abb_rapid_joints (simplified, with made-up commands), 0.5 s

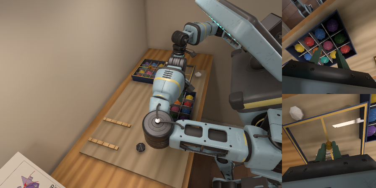R joints 134 58 -96 114 -82 91 -124, 470 -280 86, 0 0 -100, 1 100 0, 21. L joints 121 13 -80 105 93 -99 48, 420 -7 89, 0 0 -100, 71 70 0, 46. Torso joints 349. Base. Camera 290 623 693, 34 -68 -65, -92 -38 -9
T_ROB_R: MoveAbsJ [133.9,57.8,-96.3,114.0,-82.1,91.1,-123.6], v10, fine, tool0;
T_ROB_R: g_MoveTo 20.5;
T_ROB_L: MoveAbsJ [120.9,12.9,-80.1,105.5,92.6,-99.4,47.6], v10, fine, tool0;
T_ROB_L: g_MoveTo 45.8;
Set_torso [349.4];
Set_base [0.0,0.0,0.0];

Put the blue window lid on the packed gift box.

T_ROB_R: MoveAbsJ [136.7,42.9,-94.4,115.5,-76.1,90.4,-107.7], v300, fine, tool0;
T_ROB_R: g_MoveTo 0.0;
T_ROB_L: MoveAbsJ [126.8,26.5,-80.0,112.1,99.8,-99.4,41.7], v200, fine, tool0;
Set_base [0.1,0.1,0.0];
